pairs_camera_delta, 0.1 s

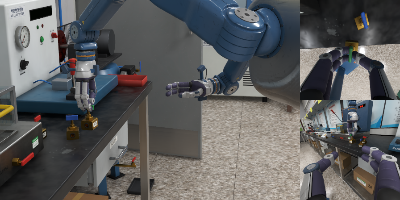R 90 -25 1738, -84 16 -52, -54 -21 81, 58, tips 0 -38 145, 12 37 146, -12 37 147. L -196 19 1581, 2 98 21, 33 -21 92, 1, tips 0 11 145, 12 -7 146, -12 -8 146. Camera 561, -2 -96 -27

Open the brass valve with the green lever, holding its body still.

R: position x=+1 y=+0 z=+0 rotation rx=-0.2 ry=-0.1 rz=+0.0 grip=+1 thumb thumb_x=+0 thumb_y=-1 thumb_z=+0 index index_x=+0 index_y=+1 index_z=+0 middle middle_x=+0 middle_y=+0 middle_z=+0 | L: position x=-20 y=+34 z=-2 rotation rx=-0.8 ry=-3.4 rz=+0.2 grip=-1 thumb thumb_x=+0 thumb_y=-30 thumb_z=-19 index index_x=+0 index_y=+23 index_z=-12 middle middle_x=+0 middle_y=+28 middle_z=-17
